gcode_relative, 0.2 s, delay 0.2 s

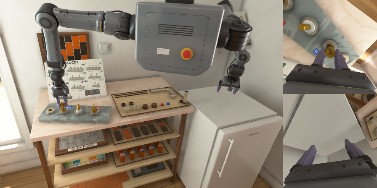R 389 -359 189, 47 0 -88, 0 100 0, 94. L 51 664 96, 0 0 -100, -77 64 0, 34. Base. Camera -861 -42 766, 86 18 -48, 23 -97 4

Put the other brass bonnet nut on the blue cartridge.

T2 G91 G1 X-0.3 Y0.1 Z-4.9 A0.0 B0.0 C0.0 S23.9
